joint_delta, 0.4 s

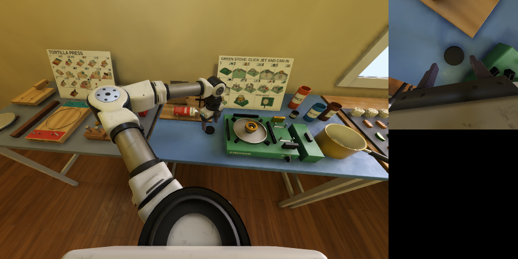R joints -44 103 96 109 79 79 -102, 710 -83 59, 1 -1 -100, 63 -77 1, 76. Torso joints 640. Base. Head 0 50. Camera 247 0 567, 64 0 -77, 0 -100 0

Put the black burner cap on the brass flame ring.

R504492512499511492498500 B500500500
